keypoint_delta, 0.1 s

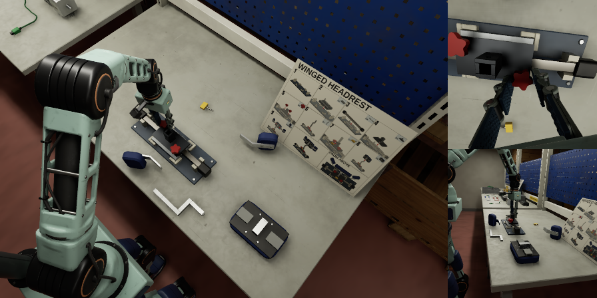R -214 897 547, 2 100 2, -94 1 35, 36. Base. Camera 1830, 0 90 44, 100 0 0

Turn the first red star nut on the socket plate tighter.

R498499499513501503485501498 B500500500
